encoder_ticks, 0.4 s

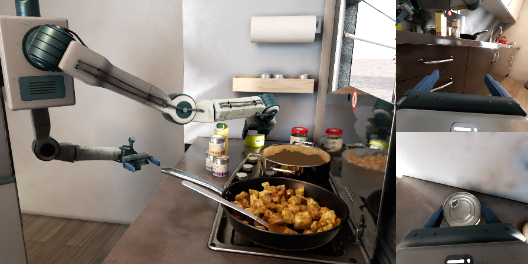R joints 58 10 32 46 -80 -77, 842 -245 963, 28 61 -74, 91 -42 0, 82. L joints -1 -3 80 88 -87 78, 443 7 826, 4 -100 0, -100 -4 0, 110. Torso joints 829. Camera -113 -1245 1336, 53 81 -26, 83 -55 0
2714,2166,2412,2574,1138,1168,82,2036,2015,2954,3045,1058,2938,110,829

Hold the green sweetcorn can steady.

2665,2171,2581,2572,1059,1254,72,2035,2015,2956,3045,1058,2938,110,829
